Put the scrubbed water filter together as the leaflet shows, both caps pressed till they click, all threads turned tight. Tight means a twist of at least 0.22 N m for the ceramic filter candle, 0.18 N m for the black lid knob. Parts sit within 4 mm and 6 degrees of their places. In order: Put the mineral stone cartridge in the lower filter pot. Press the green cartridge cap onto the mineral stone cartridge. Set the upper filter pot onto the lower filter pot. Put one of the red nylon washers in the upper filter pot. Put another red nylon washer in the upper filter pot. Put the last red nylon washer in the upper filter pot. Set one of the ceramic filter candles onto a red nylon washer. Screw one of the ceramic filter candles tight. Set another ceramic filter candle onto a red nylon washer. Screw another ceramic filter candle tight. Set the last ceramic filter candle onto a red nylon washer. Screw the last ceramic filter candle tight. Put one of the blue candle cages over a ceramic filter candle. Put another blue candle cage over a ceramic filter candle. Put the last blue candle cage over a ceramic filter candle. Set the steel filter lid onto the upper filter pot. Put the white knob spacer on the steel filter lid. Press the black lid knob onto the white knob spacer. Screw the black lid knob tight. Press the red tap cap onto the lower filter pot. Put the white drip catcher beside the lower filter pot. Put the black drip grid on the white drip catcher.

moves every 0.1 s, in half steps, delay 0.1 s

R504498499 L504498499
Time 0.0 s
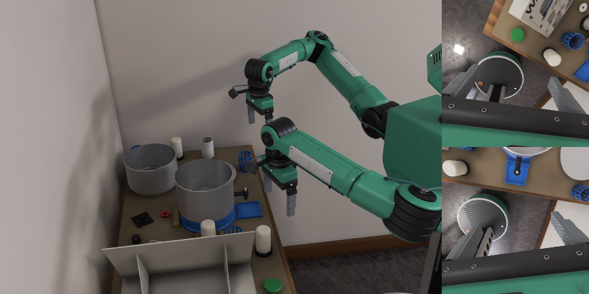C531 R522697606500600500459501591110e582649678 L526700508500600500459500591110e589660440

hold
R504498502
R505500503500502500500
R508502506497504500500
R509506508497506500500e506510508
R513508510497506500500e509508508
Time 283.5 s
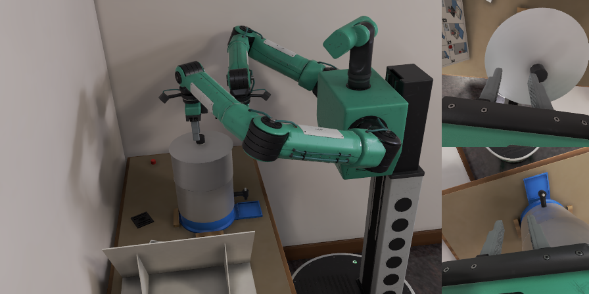C531 R504707626506600501511500401038e515651718 L467688583500600500499500600042e521652509

R392438530502438496500 L487516378498494501500e533522424
R386462538502436496500 L487520381498492501500e534524428
R381486544503434497500 L487522384500492500500e533526433
R383514550505434496500 L485524382500492500500e534526441
R388534556506432498500 L485524382500492500500
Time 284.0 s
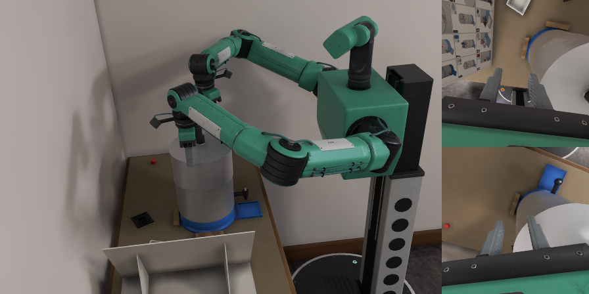C531 R474699636509599506565499424038e511656716 L462694551500600501492499600042e531658490

R396554563506432498500 L488524385498494501500
R404566566504432499500e486538496 L490522394498494501500
R414576572506432501500 L492516418
R418578573507432502500 L494510445
R422584575507432502500 L498504476
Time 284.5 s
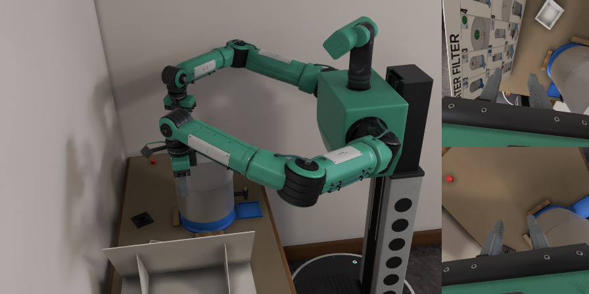C531 R450714652505599514596499471038e509664715 L459699527499600501488499599042e538663480

R425588575507432502500
R429590577507434502500
R433592576507436502500
R435592575505438503500 L503498500500498500500
R436592574505440503500
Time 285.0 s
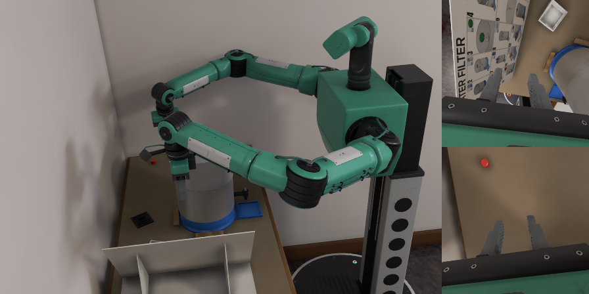C531 R431737671495598519595499530038e508676718 L459700525499600500488500599042e539664479

R438594575504442505500
R441594573505444506500
R442594571505448506500
R447588565504454505500
R461570550501466504500 L503498500
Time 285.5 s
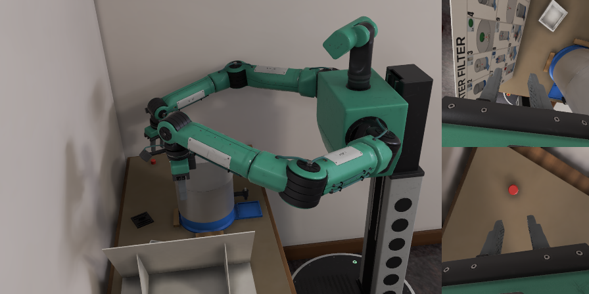C531 R413764692482597516566500575038e508692719 L459700525499600500487500599042e539664479

R476548530501476504500
R490524513
hold
hold
hold
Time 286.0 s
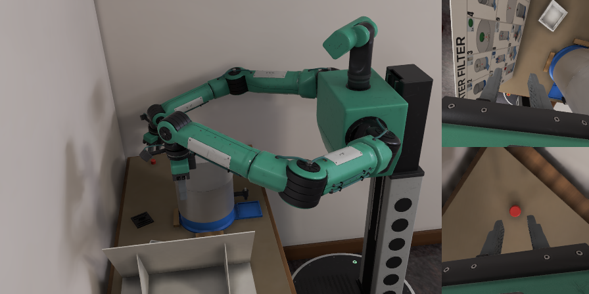C531 R409770696479597514558501581038e508696719 L459700525499600500487500599042e539664479

hold
R501498502
R498510504
R492530506
R489546509
R491548510
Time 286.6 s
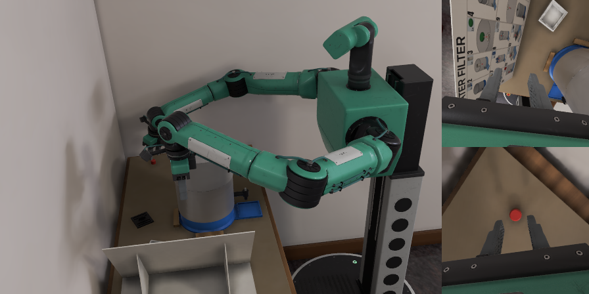C531 R407776698479597514558500581038e506700715 L459700525499600500487500599042e539664479

R494534508
R500514503
hold
hold
R503498500500500500462
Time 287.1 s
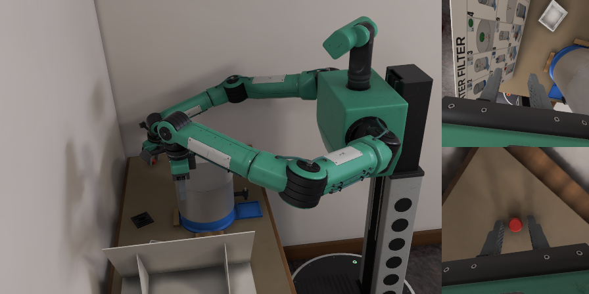C531 R406781699479597514558501581038e506702713 L459700525499600500487500599042e539664479

hold
R503498500
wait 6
R502496499
hold
hold
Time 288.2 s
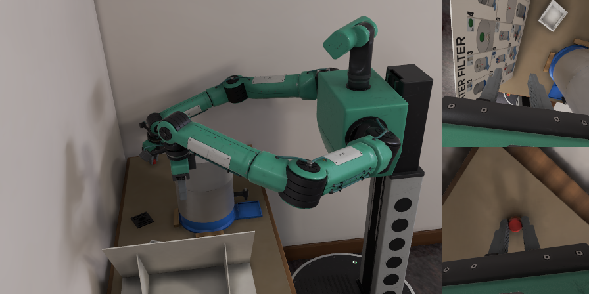C531 R406781699479597514558501581021e506702713 L459700525499600500487500599042e539664479

hold
R506478495
R508454485
R515426464
R522408442e497446505
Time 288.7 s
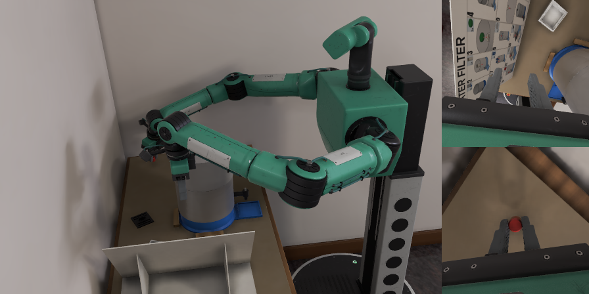C531 R407773695479597514558501581021e506698715 L459700525499600500487500599042e539664479

R528396430
R532394426
R537396425499496498500
R541398424499494498500
R544400425500494500500
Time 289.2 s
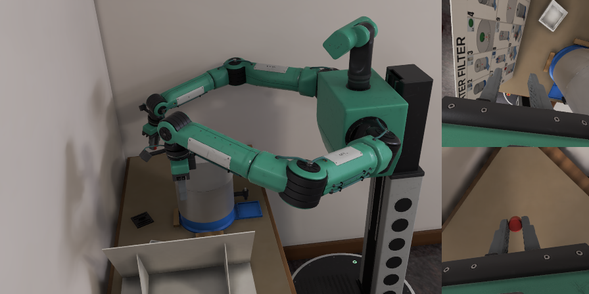C531 R416746676478597514556501583021e507682718 L459700525499600500487500599042e539664479

R550402425500492500500
R555404426499492498500
R561406429499492498500
R569410430500492497500
R576416432502490499500
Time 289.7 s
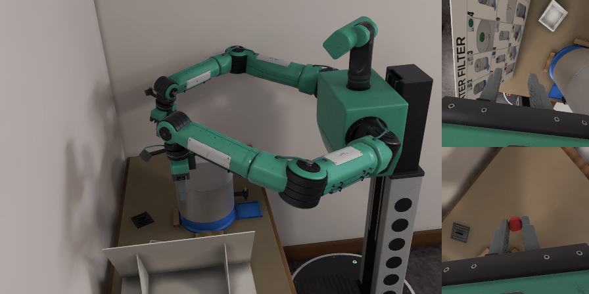C531 R430721657477597512550501587021e509669717 L459700525499600500487499599042e539664479

R586420434500490500500
R594428438499490498500e510456497
R601436443499490498500
R607444445499490498500
R613454448499490498500
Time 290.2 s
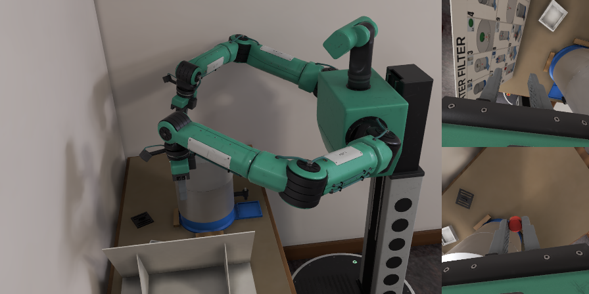C531 R455703641476596510542501591021e512658718 L459700525499600500487499599042e539664479

R618464451500490497500
R622474453500490497500
R624486455499490498500e504476489
R624502455499490498500e501478486
R622518453500490497500
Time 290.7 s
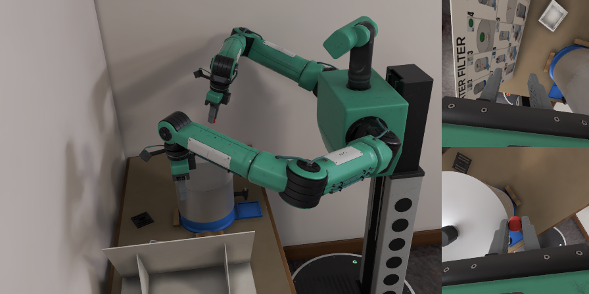C531 R487698628475597508533501594021e514651716 L459700525499600500487499599042e539664479

R614540452500490497500
R600562448499490498500
R577586446499490498500
R552604447500490500500e462536435
R527614451500490500500e464548434
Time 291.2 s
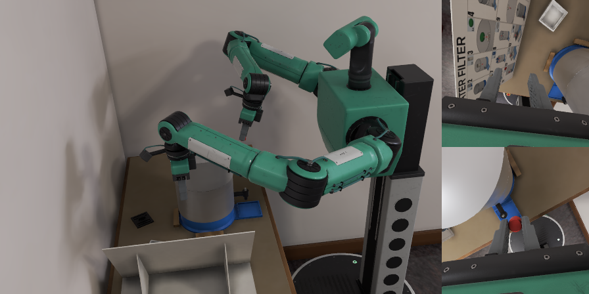C531 R510716615475597506524500597021e507655703 L459700525499600500487499599042e539664479

R509618454499492498500e464562441
R497620459499492498500e468570449
R486612465
R484588474498494501500
R490560485
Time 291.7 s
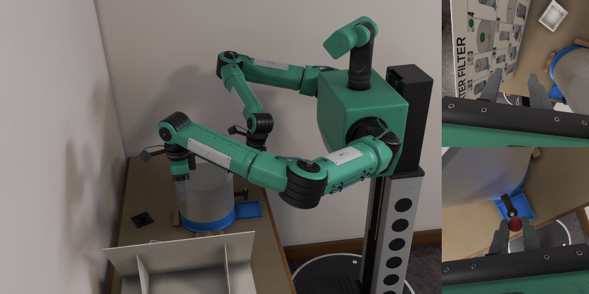C531 R509744605476597505519500598021e500668691 L459700525499600500487499599042e539664479

R495528494
R500508500
hold
hold
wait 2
R500498503
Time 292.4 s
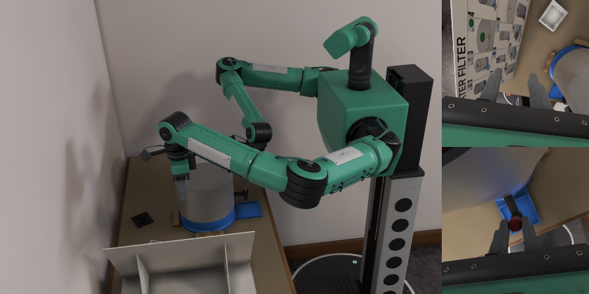C531 R508750603475597504517500598021e499673688 L459700525499600500487499599042e539664479

hold
R500498503
hold
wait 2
R503512503
R504524505
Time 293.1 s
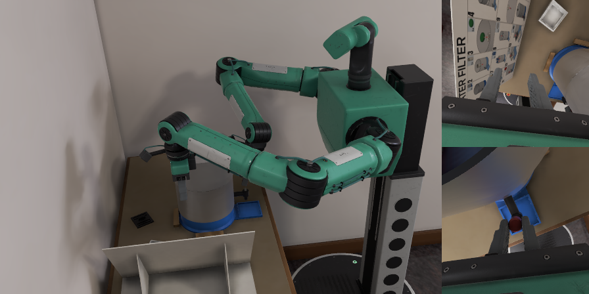C531 R507750603475597504517500598021e499674689 L459700525499600500487499599042e539664479

R503532503
R503532503
R503530503
R503526503
R501522502
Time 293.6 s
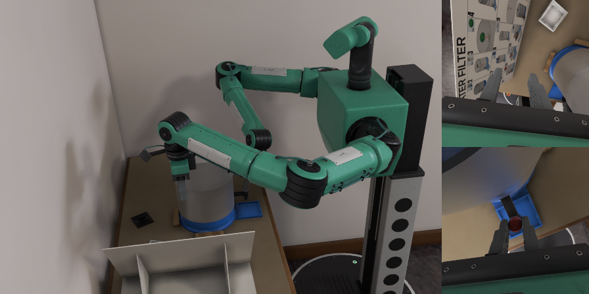C531 R507757604474597504517501598021e498678688 L459700525499600500487499599042e539664479

hold
hold
R503522503
hold
R503516503
R503508503
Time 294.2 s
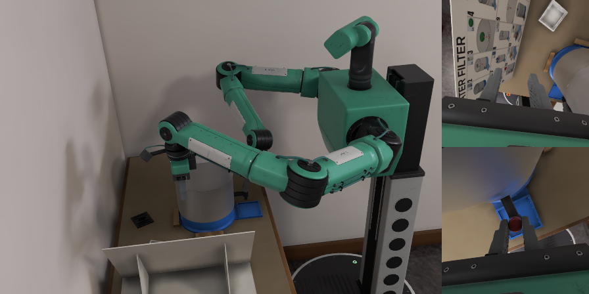C531 R507757604474596504517501598021e498678688 L459700525499600500487499599042e538664479

R501500502
R501494502
hold
R501492502
hold
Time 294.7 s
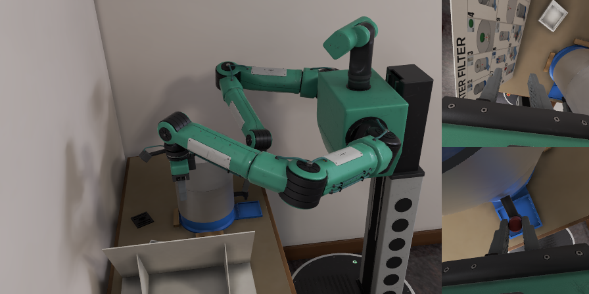C531 R507757604475597504517500598021e498678688 L459700525499600500487499599042e539664479

hold
R501492502500500500510
hold
hold
hold
hold
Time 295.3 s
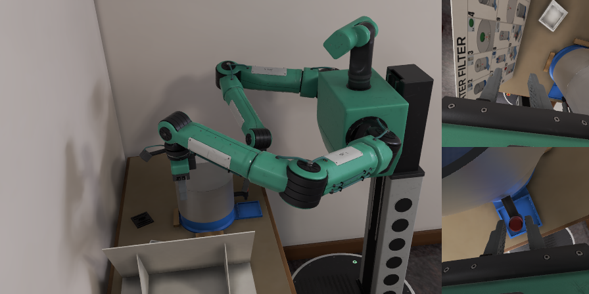C531 R507756604475597504517500598031e498677688 L459700525499600500487499599042e539664479

hold
hold
R503500503
R504500502
R504500502
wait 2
R507478502
R515452503
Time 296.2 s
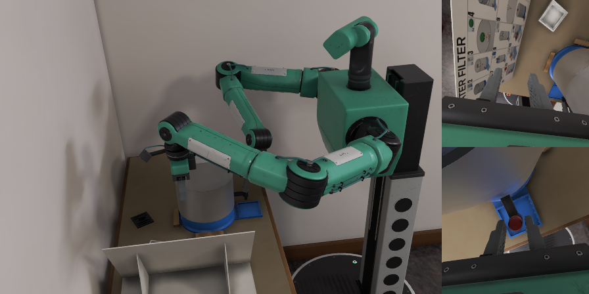C531 R508756604475597504517500598031e498676688 L459700525499600500487499599042e539664479

R528418508499500496500
R538396515498500491500e515442527
R545384523498500488500e519436536
R547380529498500486500e523442541
R548380533498500486500e526448546
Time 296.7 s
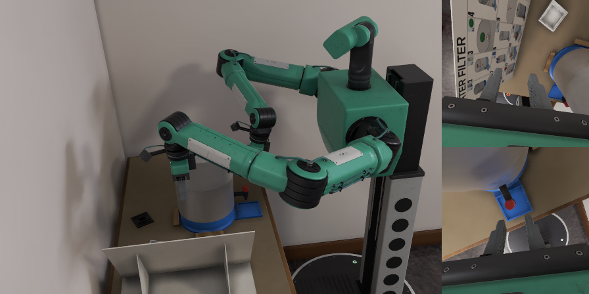C531 R516731607481598503517500598031e503662695 L459700525499600501487499599042e539664479

R548380533497500484500e528450547
R549380534497500484500e530452545
R551380536497500484500e532454541
R551384536498500486500
R547390534498500488500
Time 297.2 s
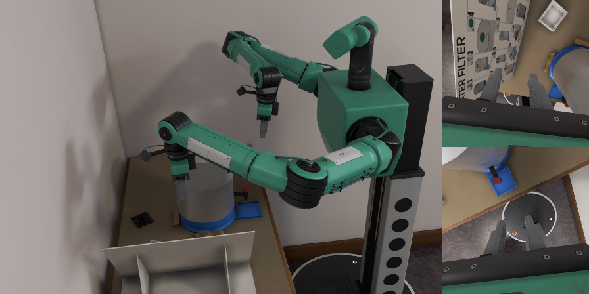C531 R528700616494600500517501598031e511648707 L459700525499600500487499599042e539664479

R536412527500500490500
R524440519
R513470510
R505488503500500497500
hold
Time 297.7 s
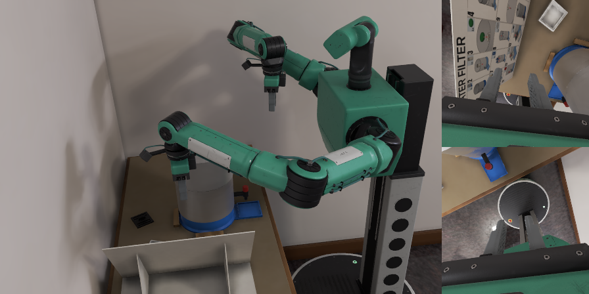C531 R535683621500600500517500598031e515644710 L459700525499600500487499599042e539664479

hold
B500501500
B500510500
B500525500
B501539500
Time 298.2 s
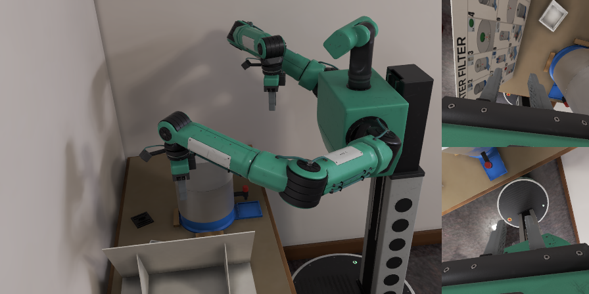C531 R535683620501600499517500598031e515644705 L459700524499600500487500599042e539664474

R504498483501500502500 B501545500
B500542500
B500530500
hold
hold
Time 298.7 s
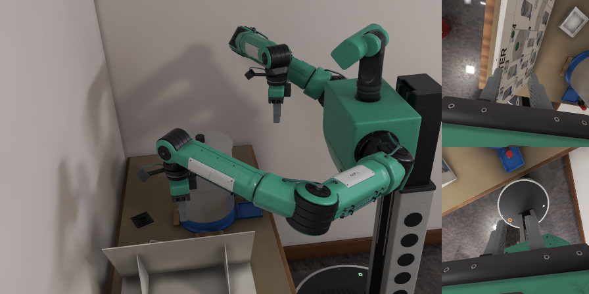C531 R536683597500600501517499598031e516644689 L460701501499600501487499599042e540664457

R500500518
hold
hold
hold
hold
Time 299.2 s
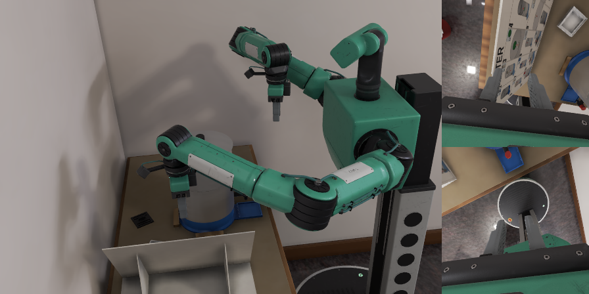C531 R536683599500600500517500598031e516644688 L460700503499600500487499599042e540664457

hold
L500498510
L494510518498494501500
L484524531500484503540
L468544555498472507540
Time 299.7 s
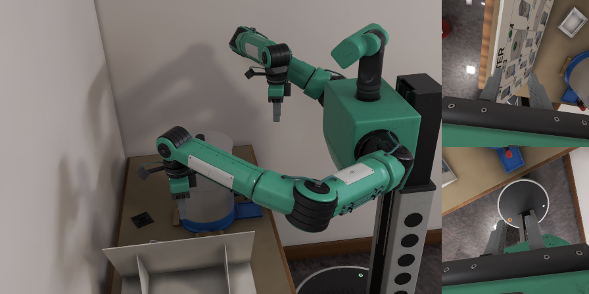C531 R536683599500600500517500598031e516644689 L459701505499600500486500599042e539664458

L455558574498460510540
L444568586496450511500
L438572585495444512500
L436574582492442515500
L435574578490440513500
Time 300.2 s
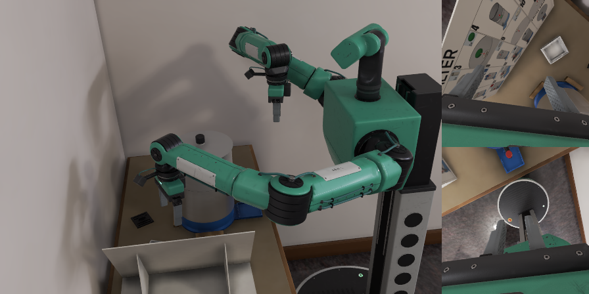C531 R536683599500600500517500598031e516644688 L445719525491599494445500583097e523670476

L439576577489440512500
L442580577489442512500
L450584578489444509500
L462588576488448507500
L479586572489460506500
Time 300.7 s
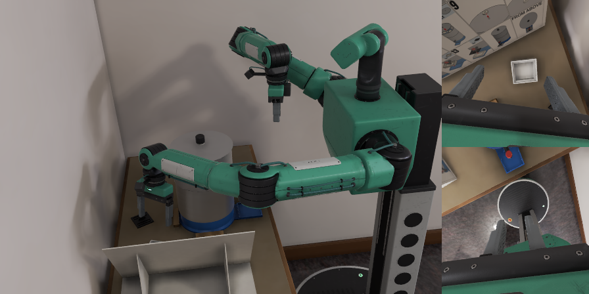C531 R536683599500600500517500598031e516644688 L429741545491597479410501543097e510681507

L494582565494472505500
L506584557
L512582552500496503500
L512566534
L508544516
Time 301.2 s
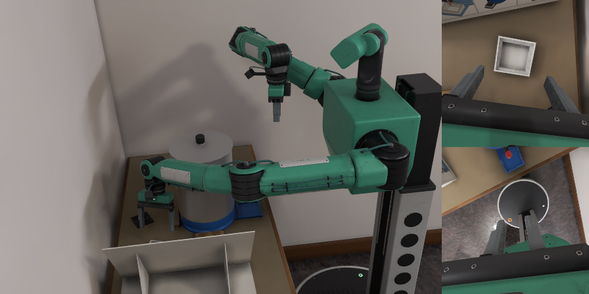C531 R536683599500600500517500598031e516644688 L428764562493596473404500527097e507694524

L504520502
hold
L504498499
hold
L503500497
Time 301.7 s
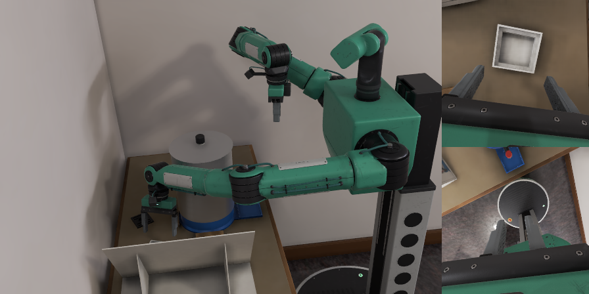C531 R536683599500600500517500598031e516644689 L429768563492596473404500527097e508695524

L503520487
L501540479
L501548476
L500542482
L502526490
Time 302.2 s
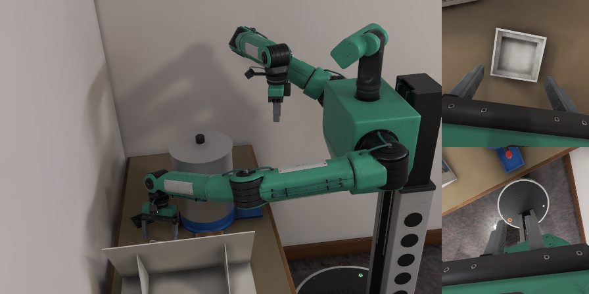C531 R536683599500600500517500598031e516644689 L428776559492596473404500527097e508701524

hold
hold
L503498497500500500460
L503498497500500500460
L503498500500500500460
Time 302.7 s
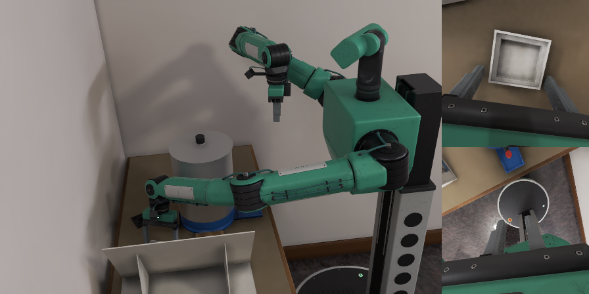C531 R536683599500600500517500598031e516644689 L428779558492596473404500527080e508701524

L503498500500500500490
L503498500500500500490
L504498499500500500490
hold
hold
